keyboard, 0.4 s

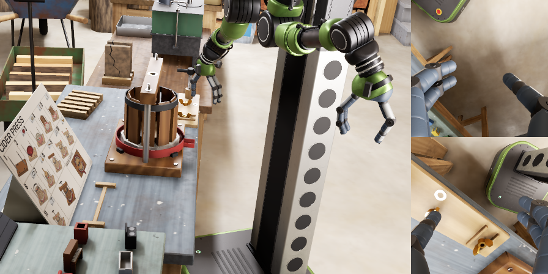R 67 828 2025, 9 99 -7, 73 -11 -68, 106, tips 0 -63 146, 12 60 147, -12 60 147. L 414 545 1187, 0 100 0, 84 0 -54, 63, tips 0 41 145, 12 -39 146, -12 -39 146. Base. Camera 905, 4 44 90, 100 -8 0

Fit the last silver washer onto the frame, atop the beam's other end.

R> a18 f5 w12 q46 j1 x34 thumb 0 14 -1 index 0 -16 -5 middle 0 -16 -5
